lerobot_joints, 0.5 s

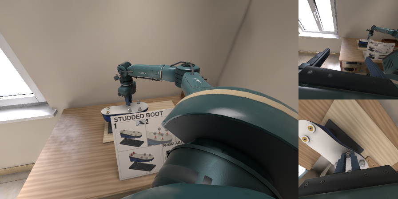R joints 72 61 -78 73 -97 83 0, 507 -451 176, 1 1 -100, 19 -98 -1, 15. L joints 5 77 68 124 -52 91 -2, 266 311 600, 64 -62 -45, -74 -66 -13, 110. Torso joints 492. Base. Head -54 38. Camera 80 -70 632, 46 -64 -62, -81 -59 0
{"right_j1.pos": 71.7, "right_j2.pos": 61.3, "right_j3.pos": -77.6, "right_j4.pos": 72.9, "right_j5.pos": -96.6, "right_j6.pos": 83.5, "right_j7.pos": -0.1, "right_grip.pos": 14, "left_j1.pos": 5.5, "left_j2.pos": 77.3, "left_j3.pos": 68.1, "left_j4.pos": 124.2, "left_j5.pos": -52.1, "left_j6.pos": 91.3, "left_j7.pos": -1.7, "left_grip.pos": 100, "t1.pos": 491.7, "forward.pos": 0.0, "left.pos": 0.0, "turn_left.pos": 0.0, "pan.pos": -54.0, "tilt.pos": 38.0}

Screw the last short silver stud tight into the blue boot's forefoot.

{"right_j1.pos": 70.6, "right_j2.pos": 61.3, "right_j3.pos": -76.0, "right_j4.pos": 73.1, "right_j5.pos": -97.3, "right_j6.pos": 83.7, "right_j7.pos": 59.9, "right_grip.pos": 8, "left_j1.pos": 5.4, "left_j2.pos": 77.2, "left_j3.pos": 68.1, "left_j4.pos": 124.3, "left_j5.pos": -52.1, "left_j6.pos": 91.4, "left_j7.pos": -1.7, "left_grip.pos": 100, "t1.pos": 492.1, "forward.pos": 0.1, "left.pos": 0.1, "turn_left.pos": 0.0, "pan.pos": -54.0, "tilt.pos": 38.0}
